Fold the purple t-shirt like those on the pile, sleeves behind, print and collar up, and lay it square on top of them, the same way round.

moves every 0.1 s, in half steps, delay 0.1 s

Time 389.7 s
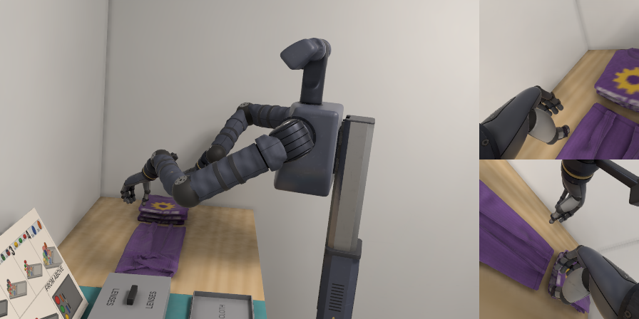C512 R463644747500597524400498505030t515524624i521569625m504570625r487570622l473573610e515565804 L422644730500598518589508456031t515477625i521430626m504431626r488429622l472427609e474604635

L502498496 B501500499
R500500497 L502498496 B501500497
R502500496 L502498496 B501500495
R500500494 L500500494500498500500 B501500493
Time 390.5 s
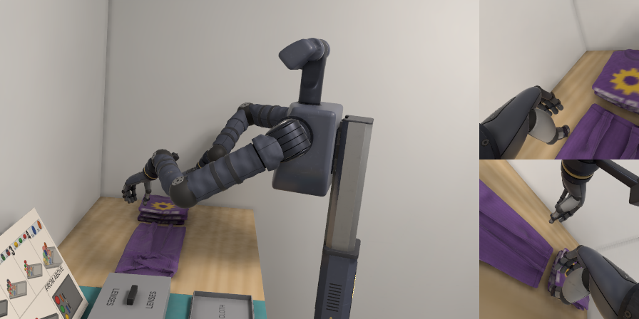C512 R464644749500597524400498507030t515524624i521569625m504570625r487570622l473573610e516566805 L423644732500598518589509454031t515477625i521430626m504431626r488429622l472427609e472605636

R498500480500496500500 L501500475499496499500e498496477 B504500486
R496500479500494500500 L499500473499494499500 B504500485
R495500480500494500500 L496500470500494500500 B504500484
R496500476500494500500 L499500467500494500500 B504500483
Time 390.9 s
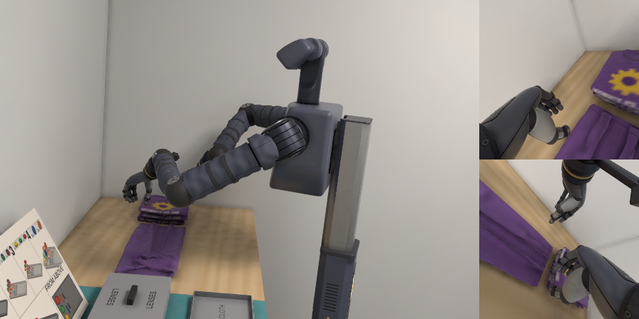C512 R464644749500597524400498508030t515524624i521569625m504570625r487570622l473573610e517566806 L423644733500598517588508454031t515477625i521430626m504431626r488429622l472427609e468605636

R495500472500494500500 L499500465500494500500 B504500481
R494500470500494500500e481498483 L499500462500494500500 B504500480
R495500469499492501500e481494483 L500500459500494500500 B505500480
R494498467499492501500e482498484 L497500456500492500500 B505500479
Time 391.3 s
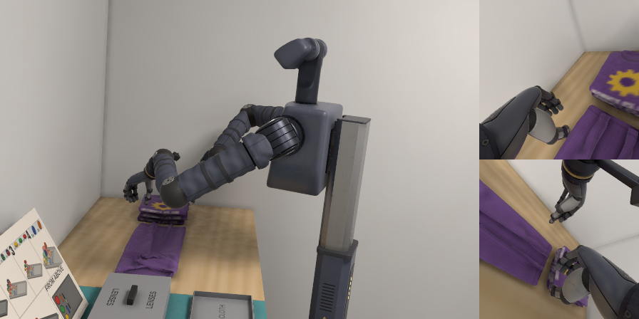C512 R465644750501597524400498509030t515524624i521569625m504570625r487570622l473573610e519566806 L424644734500598518588508453031t515477625i521430626m504431626r488429622l472427609e464606635

R492500466500492500500 L495500455500492500500 B505500478
R492500466500492500500 L497500453500492500500 B506500477
R494500464500492500500 L498500452500492500500 B506500477
R492500463500492500500 L497500450499490499500 B506500476
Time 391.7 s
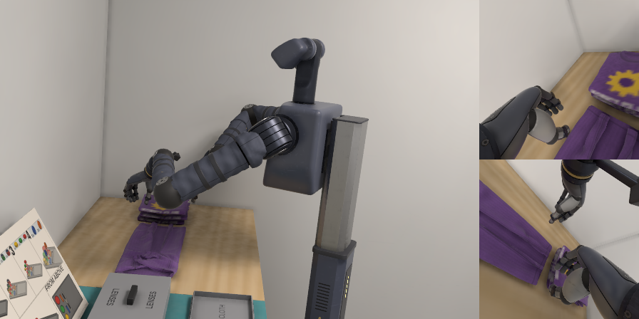C512 R465644751500597524400498509030t515524624i521569625m504570625r487570622l473573610e520568806 L424644735500598518588509452031t515477625i521430626m504431626r488429622l472427609e459607635

R491500462500490500500 L497500448499490499500 B506500476
R492498460500490500500 L497500448500490500500e504492455 B506500475
R491500459500490500500 L497500448500490500500 B506500475
R491500459500490500500e475498477 L497500448500492500500 B506500475
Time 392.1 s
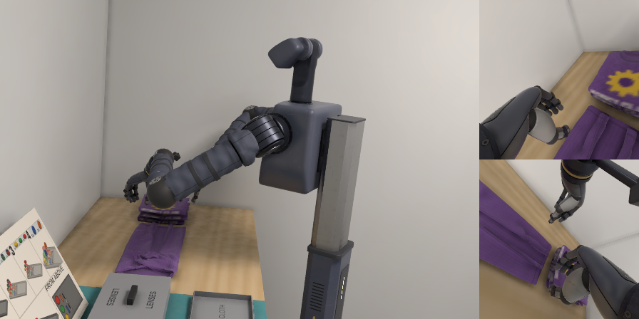C512 R465644751501597524400498509030t515524624i521569625m504570625r487570622l473573610e522568806 L424644735500598518588508453031t515477625i521430626m504431626r488429622l472427609e455606634

R490500460500490500500e475496477 L496500446500492500500 B506500475
R490498460500490500500 L494500445500490500500 B506500475
R491500459500490500500 L496500443499490499500 B506500475
R491500459500490500500 L496502443499490499500 B506500476
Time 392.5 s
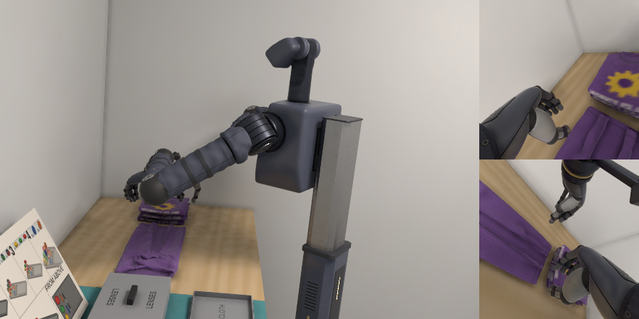C512 R465644751501597524400498509030t515524624i521569625m504570625r487570622l473573610e523568806 L424644736500598518587509452031t515477625i521430626m504431626r488429622l472427609e450605634

R490500460500490500500 L496500446500490500500 B506500476
R490500460499490501500 L496500446500490500500 B505500477
R490500460499490501500e478500477 L496500446500490500500 B505500477
R491498462500490500500 L497500448500490500500 B506500477
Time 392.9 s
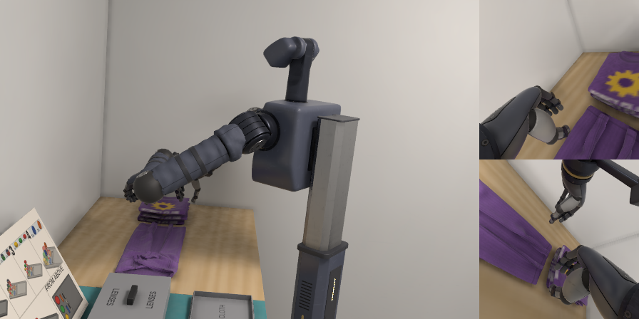C512 R465644751501597524400498509030t515524624i521569625m504570625r487570622l473573610e524570805 L424644735501598518588508452031t515477625i521430626m504431626r488429622l472427609e446603633

R491498462500492500500 L497500450500492500500 B506500478
R490500463500492500500 L494500453500492500500 B505500479
R491500464500492500500 L495500452499490499500 B504500480
R492500466500492500500 L497500453499490499500 B504500481
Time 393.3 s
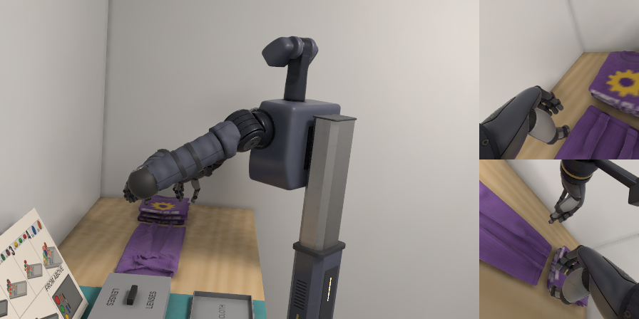C512 R465644750501597524400498509030t515524624i521569625m504570625r487570622l473573610e525570804 L424644735500598518588508453031t515477625i521430626m504431626r488429622l472427609e442599632

R494500467500492500500 L497500456500492500500 B505500482
R492500469500492500500 L497500459499494501500 B505500483
R489500471500492500500e482498481 L497500462500494500500 B504500485
R492500474500492500500e485498484 L495500463500494500500 B503500486
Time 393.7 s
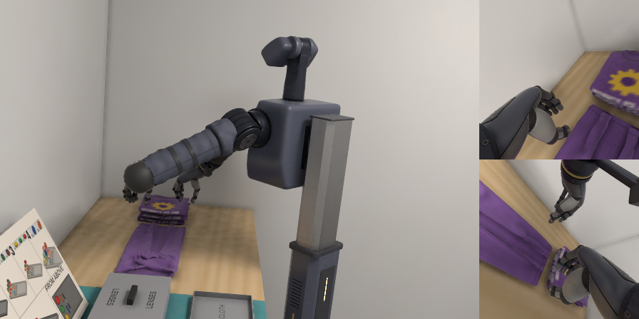C512 R464644749501597524400499508030t515524624i521569625m504570625r487570622l473573610e526571803 L423644734500598517588508453031t515477625i521430626m504431626r488429622l472427609e438594632

R495498474499494501500e488498487 L497498465500494500500 B503500487
R496498476499494501500 L498498469500494500500 B503500488
R495500480500494500500 L499500473500494500500 B502500490
R493500481500496500500 L496502476500494500500 B502500491
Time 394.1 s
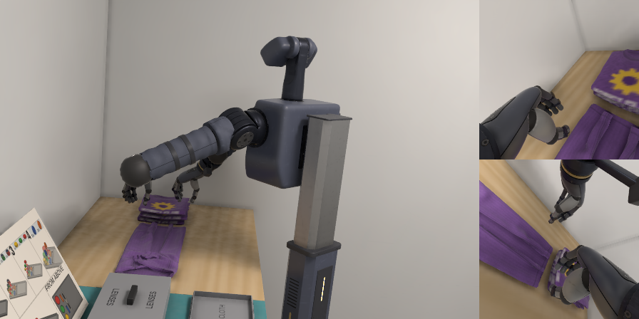C512 R464644749500597524400498507030t515524624i521569625m504570625r487570622l473573610e527571802 L423644732500598518588508454031t515477625i521430626m504431626r488429622l472427609e436590632

R495500483500496500500 L498500477500496500500 B502500493
R495500486 L498498480500496500500 B502500494
R496500490500496500500 L499500484 B501500496
R497500491 L499500487 B500500497
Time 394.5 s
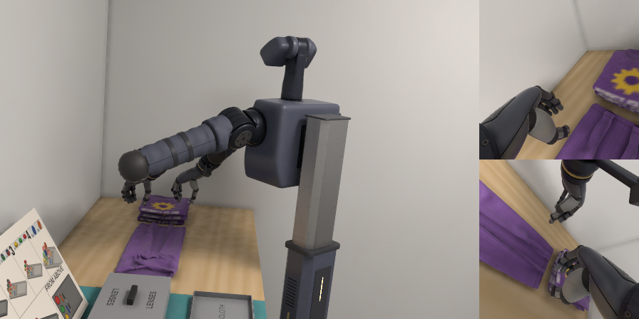C512 R463644748500597524400498507030t515524624i521569625m504570625r487570622l473573610e526571802 L423644731500598518589508455031t515477625i521430626m504431626r488429622l472427609e435587631

R499500493 L499500490500498500500
R497498494 L499500493
R499498496500498500500 L499500493
R499500499
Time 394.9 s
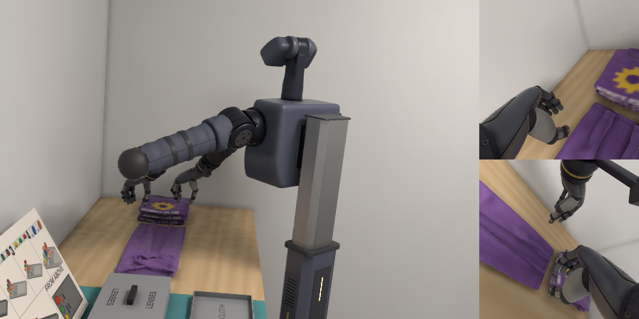C512 R463644747500597524400498506030t515524624i521569625m504570625r487570622l473573610e526572801 L423644730500598518589508456031t515477625i521430626m504431626r488429622l472427609e435586630

L500500500
R500500500
hold
hold
R501500501 L501500507
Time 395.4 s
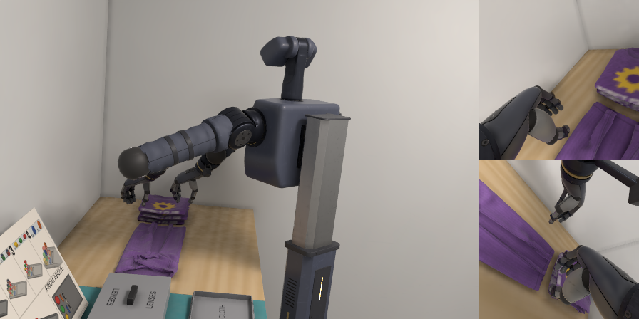C512 R463644747500597524400498505030t515524624i521569625m504570625r487570622l473573610e526572801 L422644729500598518589508456031t515477625i521430626m504431626r488429622l472427609e435586630

R501500504 L501500516499498499500
R501500507500498500500 L499500528497496500500
R501500510497496500500 L500498541497494500500
R501500513 L500500547494492500500
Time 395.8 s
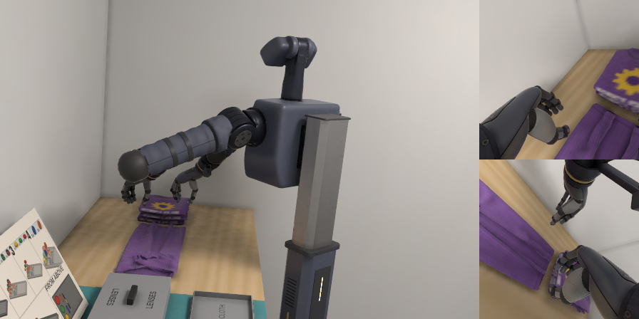C512 R463644747500597524400498505030t515524624i521569625m504570625r487570622l473573610e527572802 L422644732500599517590508457031t515477625i521430626m504431626r488429622l472427609e435589633

R502498514499498499500 L499500548494492500500
R503498511499496499500 L500498550496494498500
R503500511 L502498548496494498500
R503500511499498501500 L500498547497492500500
